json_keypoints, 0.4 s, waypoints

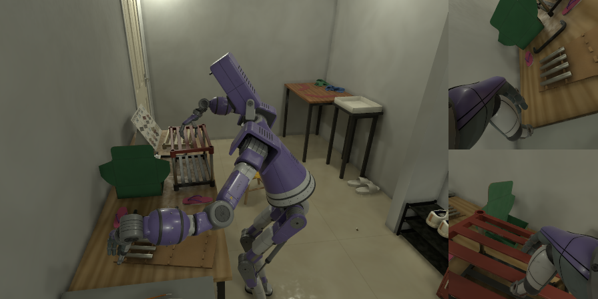R 475 -349 266, -8 29 -95, 95 32 1, 60, tips 14 10 124, 21 85 125, 5 85 125, -13 86 121. L 519 554 182, 28 20 -94, -57 82 0, 30, tips 15 -24 124, 21 -69 125, 4 -70 125, -13 -70 122. Base. Camera 43 1238 955, 12 -89 -43, -99 -13 -1
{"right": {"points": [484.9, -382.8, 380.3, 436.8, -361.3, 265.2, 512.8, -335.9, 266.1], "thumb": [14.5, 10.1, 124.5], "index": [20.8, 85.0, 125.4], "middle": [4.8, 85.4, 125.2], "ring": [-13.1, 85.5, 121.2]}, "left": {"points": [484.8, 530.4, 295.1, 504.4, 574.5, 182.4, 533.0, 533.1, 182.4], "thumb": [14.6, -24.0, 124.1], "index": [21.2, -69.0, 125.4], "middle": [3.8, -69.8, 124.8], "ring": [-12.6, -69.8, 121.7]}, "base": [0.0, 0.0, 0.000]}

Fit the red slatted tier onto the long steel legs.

{"right": {"points": [485.0, -382.8, 370.6, 444.1, -358.9, 255.6, 505.9, -338.3, 256.4], "thumb": [16.1, 42.1, 118.4], "index": [20.2, 66.6, 123.5], "middle": [4.5, 75.0, 123.3], "ring": [-12.4, 81.0, 121.6]}, "left": {"points": [484.6, 530.4, 295.3, 504.2, 574.6, 182.6, 533.0, 533.0, 182.6], "thumb": [14.5, -24.1, 124.1], "ring": [-12.6, -70.2, 121.3]}, "base": [0.0, -0.2, 0.000]}
